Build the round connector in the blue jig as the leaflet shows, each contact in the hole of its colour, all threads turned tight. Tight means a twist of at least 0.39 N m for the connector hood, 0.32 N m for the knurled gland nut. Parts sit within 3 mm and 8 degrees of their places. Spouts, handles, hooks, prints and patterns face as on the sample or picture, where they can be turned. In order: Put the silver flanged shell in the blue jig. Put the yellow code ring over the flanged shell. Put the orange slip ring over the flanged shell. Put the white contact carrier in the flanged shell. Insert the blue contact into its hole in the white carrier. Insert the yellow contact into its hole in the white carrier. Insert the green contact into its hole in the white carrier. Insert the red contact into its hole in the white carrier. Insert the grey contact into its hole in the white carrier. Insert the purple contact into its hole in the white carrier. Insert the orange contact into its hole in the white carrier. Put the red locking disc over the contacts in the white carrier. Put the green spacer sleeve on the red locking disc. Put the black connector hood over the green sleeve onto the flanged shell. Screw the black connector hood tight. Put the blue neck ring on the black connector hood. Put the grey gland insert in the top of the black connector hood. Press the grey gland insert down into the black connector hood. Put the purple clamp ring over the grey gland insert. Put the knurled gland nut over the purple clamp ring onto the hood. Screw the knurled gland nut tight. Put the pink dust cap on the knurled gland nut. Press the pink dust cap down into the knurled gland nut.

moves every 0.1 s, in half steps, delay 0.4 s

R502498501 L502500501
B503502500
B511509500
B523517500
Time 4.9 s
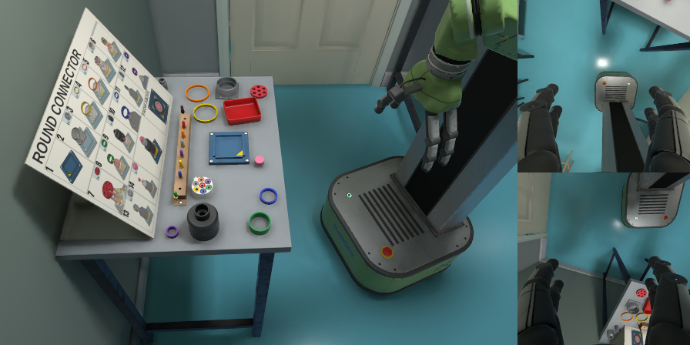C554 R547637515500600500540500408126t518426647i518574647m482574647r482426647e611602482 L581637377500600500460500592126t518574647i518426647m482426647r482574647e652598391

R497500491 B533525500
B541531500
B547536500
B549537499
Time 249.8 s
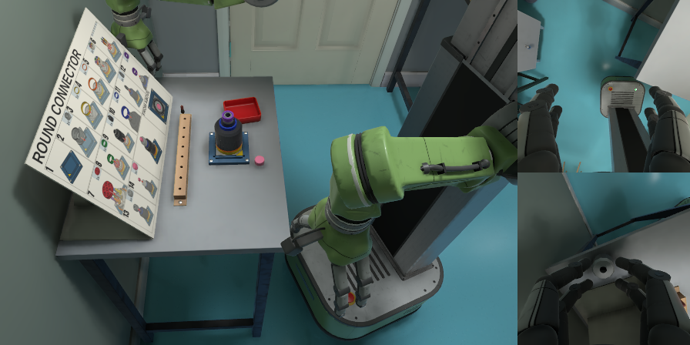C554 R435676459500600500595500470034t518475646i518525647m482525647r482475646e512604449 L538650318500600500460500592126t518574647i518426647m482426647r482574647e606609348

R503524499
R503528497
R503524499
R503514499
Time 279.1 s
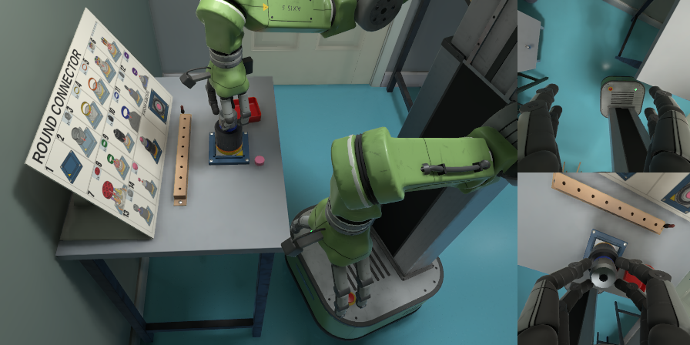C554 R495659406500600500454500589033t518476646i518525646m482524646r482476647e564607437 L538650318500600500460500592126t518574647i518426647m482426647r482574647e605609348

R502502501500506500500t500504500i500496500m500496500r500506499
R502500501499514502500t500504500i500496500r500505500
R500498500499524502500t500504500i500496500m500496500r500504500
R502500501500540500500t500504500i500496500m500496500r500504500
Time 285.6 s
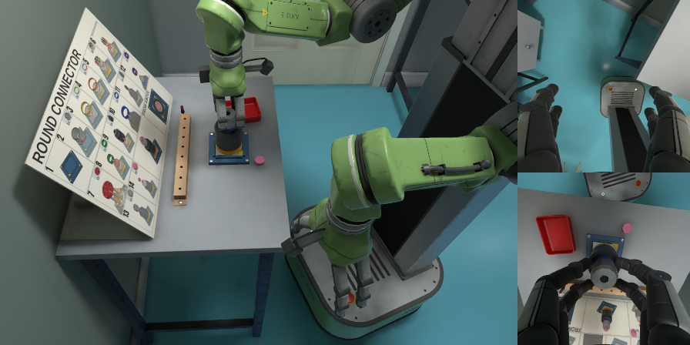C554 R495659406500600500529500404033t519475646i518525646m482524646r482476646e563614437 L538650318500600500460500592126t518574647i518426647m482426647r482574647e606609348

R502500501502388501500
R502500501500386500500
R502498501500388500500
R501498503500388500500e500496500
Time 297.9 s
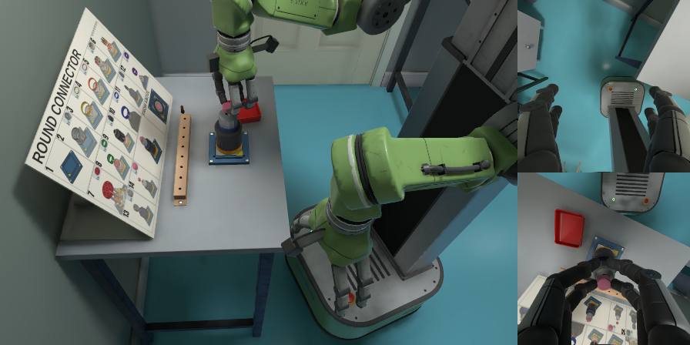C554 R499652408500600500546500411003t519490644i518509644m482517646r482483646e566610438 L538650318500600500460500592126t518574647i518426647m482426647r482574647e606609348

R504512501i500508503
R502512501t500502499i500498499m500488495r500512495
R502508501t500512495i500484493m500477490r500523490
Rt500520489i500472484m500466481r500534481
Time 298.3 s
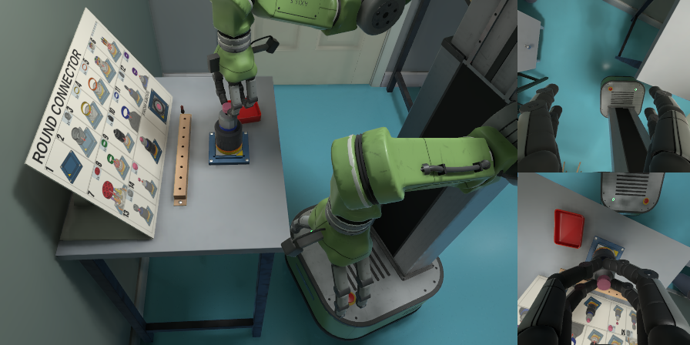C554 R499652408500600500546500411000t519491644i518507642m482517646r482483646e566610438 L538650318500600500460500592126t518574647i518426647m482426647r482574647e606609348

Rt500516491m500466481
Rt500509496i500487493m500474488r500526488
R502498501t500504498i500494497m500479491r500521492
R502496501t500495501i500504501m500489496r500511496
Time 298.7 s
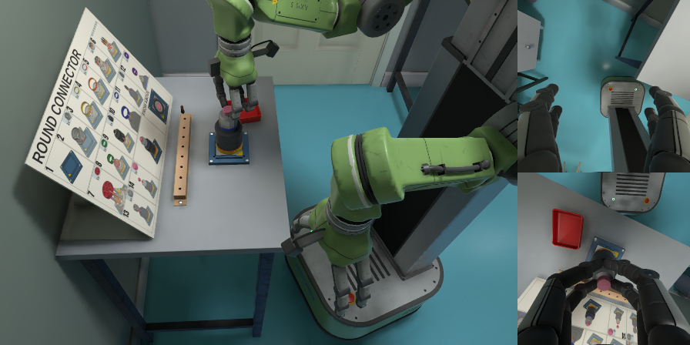C554 R499654408500600500546500411000t519493643i518505642m482516646r482483645e567612438 L538650318500600500460500592126t518574647i518426647m482426647r482574647e606609348

R502494501t500478503i500523504m500508500r500492500
R501486503t500467504i500535505m500522501r500479501
R500478506t500471503i500532504m500525501r500476501
R492478518
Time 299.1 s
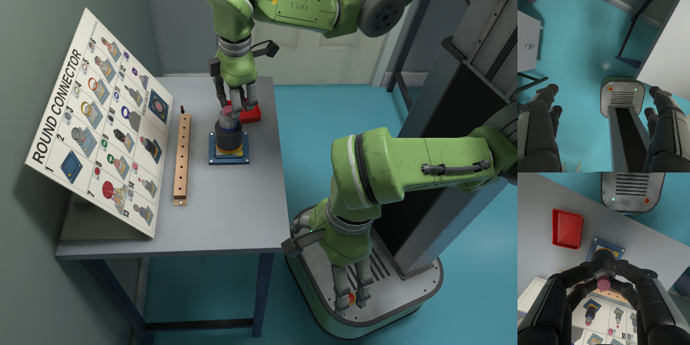C554 R499654408500600500546500411000t519493643i518505642m482516646r482483646e567612438 L538650318500600500460500592126t518574647i518426647m482426647r482574647e606609348

R486484531t500495500m500508500r500492500
R485492533
R487498527i500501500
R493498516t500501500i500499500
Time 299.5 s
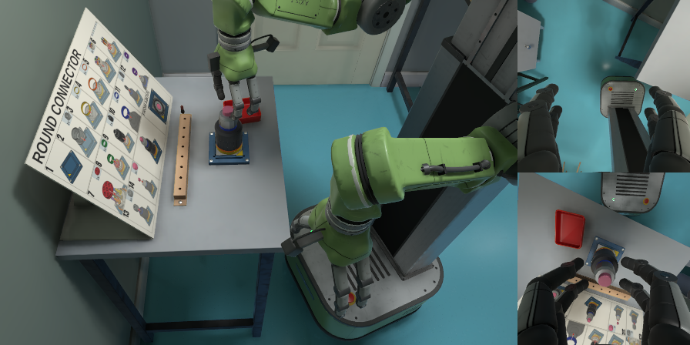C554 R499651409500600500546500411059t519461647i518536647m482536647r482464647e566610438 L538650318500600500460500592126t518574647i518426647m482426647r482574647e606609348

hold
R501500503
hold
hold
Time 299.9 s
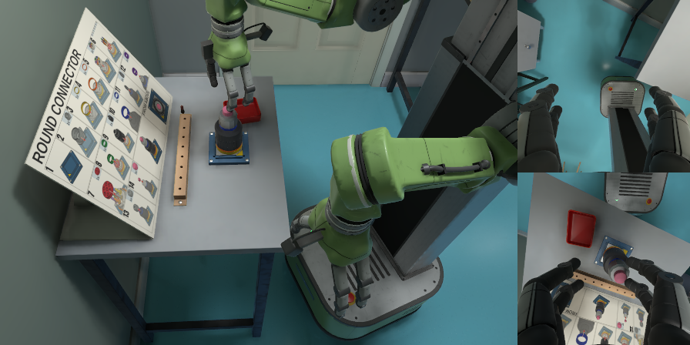C554 R495650415500600500546499411066t519459647i518541647m482540647r482460647e565609439 L538650318500600500460500592126t518574647i518426647m482426647r482574647e605609348

hold
R498502506
R496506511
R497506510
R501504504
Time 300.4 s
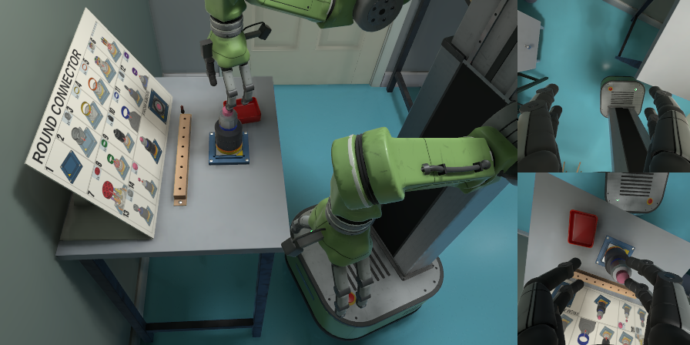C554 R495650415500600500546500411064t519460647i518540647m482540647r482460647e565609439 L538650318500600500460500592126t518574647i518426647m482426647r482574647e606609348

R503508503
R505516504
R506522506502500501500
R508528507
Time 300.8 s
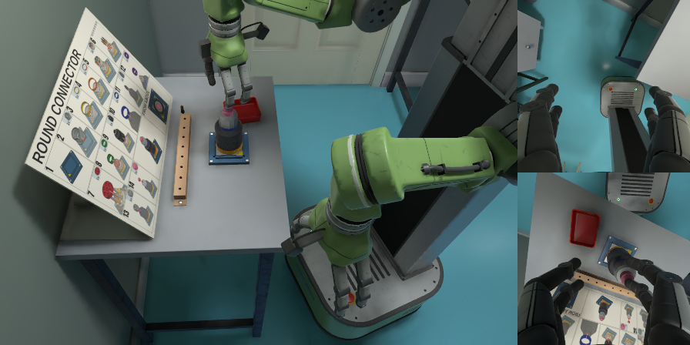C554 R494651417500600500546500411064t519460647i518540647m482540647r482460647e565609439 L538650318500600500460500592126t518574647i518426647m482426647r482574647e606609348

R508532507
R508534507m500499503
hold
Rm500499505
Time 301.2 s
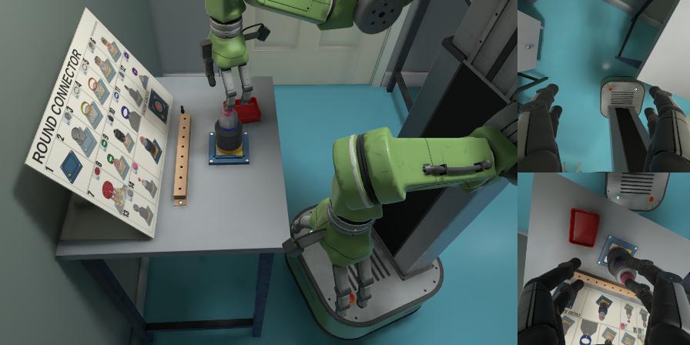C554 R494652417499600498546499411064t519460647i518540647m482541645r482460647e565610439 L538650318500600500460500592126t518574647i518426647m482426647r482574647e606609348

hold
hold
Rm500499505
Re501524498
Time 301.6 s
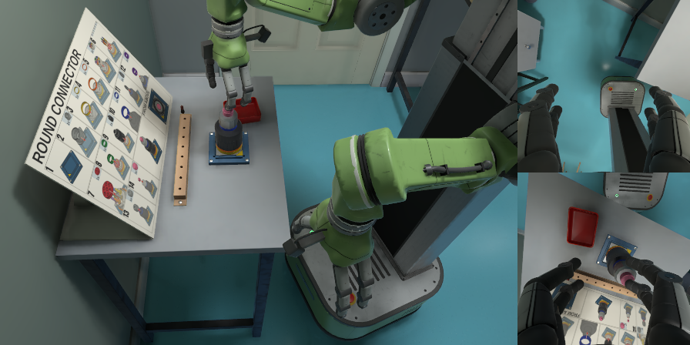C554 R494653417498600496546497411064t519460647i518540647m482540644r482460647e566612439 L539650318500600500460500592126t518574647i518426647m482426647r482574647e606609348

Rm500499505 Le500496500
Rm500500505
Rt500499500i500501500m500501505r500499500
R508516502t500497500i500503500m500504505r500497500
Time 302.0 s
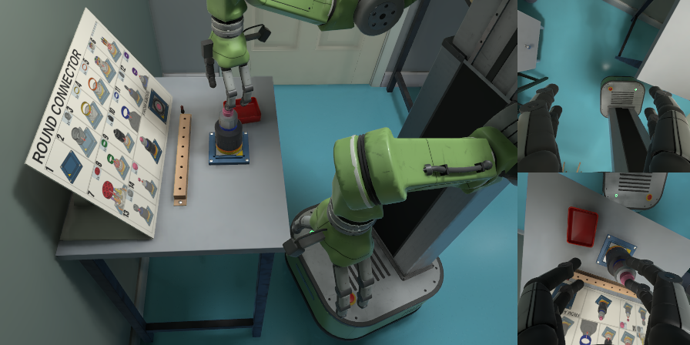C554 R494652417498600496546497411064t519460647i518540647m482540645r482460647e566612439 L539650318500600500460500592126t518574647i518426647m482426647r482574647e606609348

R506496496
R504482493m500506503e485504493 Le500498500
R503472499m500507501e487498494
R500466519m500502498
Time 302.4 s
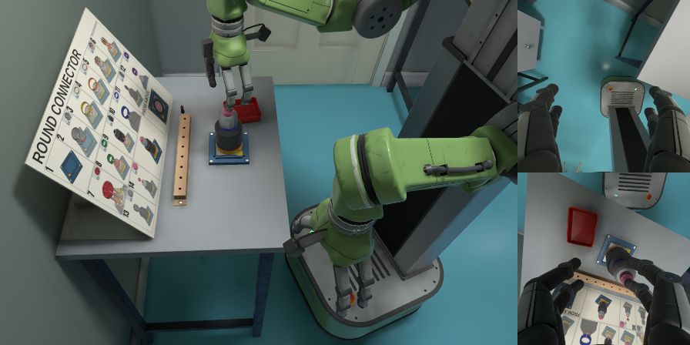C554 R495652417498600495545497411065t519459647i518540647m482540647r482460647e566613439 L539650318500600500460500592126t518574647i518426647m482426647r482574647e606609348

R502470545m500499497
R502484570m500498497
R499496588m500499498
R497504587
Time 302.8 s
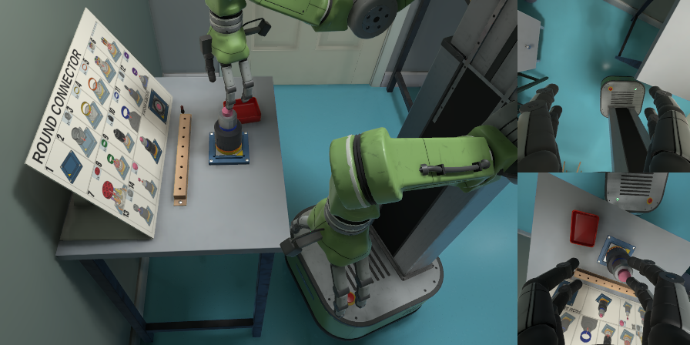C554 R495647417500600499546499411070t519457647i518543647m482545650r482457647e564613438 L538650318500600500460500592126t518574647i518426647m482426647r482574647e606609348

R497506575
R499504554e505494504
R500504538e505490504 Le500500500
R502502520
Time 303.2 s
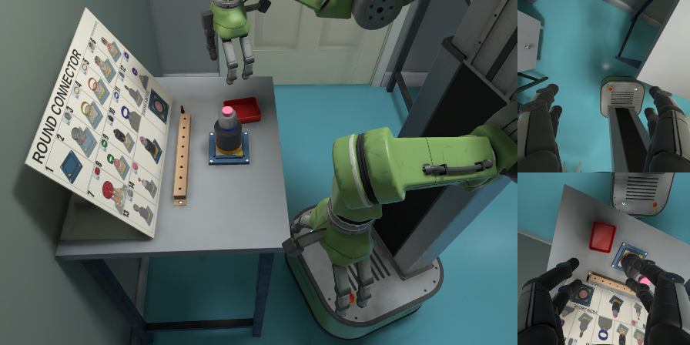C554 R495645433500600500546500411070t519457647i518543647m482543647r482457647e566609440 L538650318500600500460500592126t518574647i518426647m482426647r482574647e606608348

R502500507
hold
R502498501
hold
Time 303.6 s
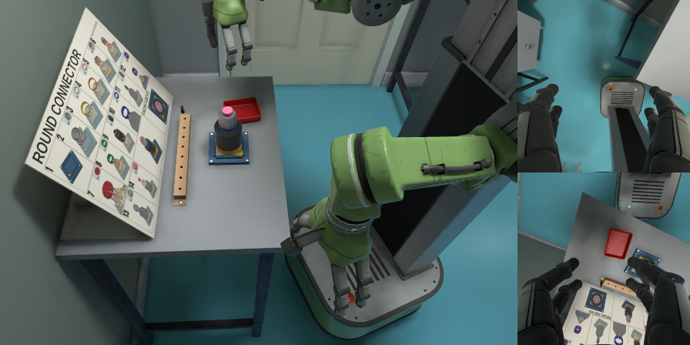C554 R494646443500600500546500411070t519457647i518543647m482543647r482457647e567607441 L538650318500600500460500592126t518574647i518426647m482426647r482574647e606608348

hold
hold
hold
hold
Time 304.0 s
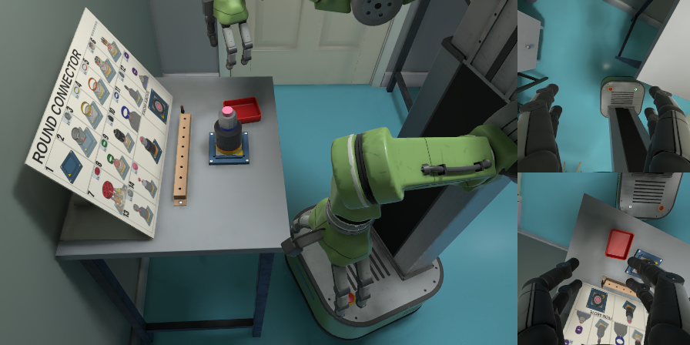C554 R494646444500600500546500411070t519457647i518543647m482543647r482457647e567607442 L538650318500600500460500592126t518574647i518426647m482426647r482574647e606608348

hold
hold
hold
hold
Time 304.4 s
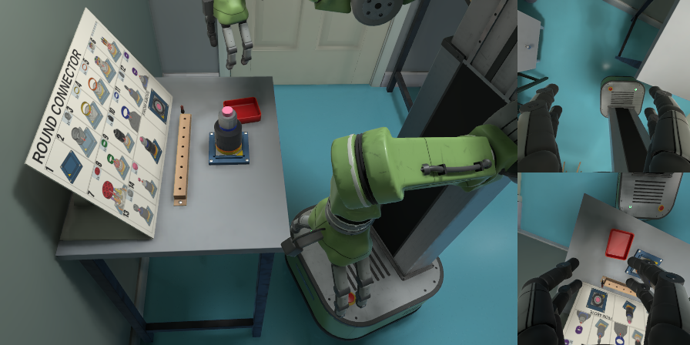C554 R494646444500600500546500411070t519457647i518543647m482543647r482457647e567607442 L538650318500600500460500592126t518574647i518426647m482426647r482574647e606608348

done
